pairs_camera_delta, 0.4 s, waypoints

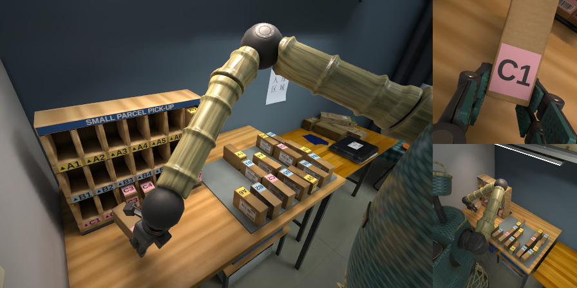R -197 274 596, -38 62 69, 62 -38 68, 42. Base. Camera 649, 4 -86 -51

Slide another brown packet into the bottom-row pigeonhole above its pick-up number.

position x=-106 y=+27 z=-47 rotation rx=-8.6 ry=+17.1 rz=+1.7 grip=-3 | base forward=+0 left=+0 turn_left=+0.0
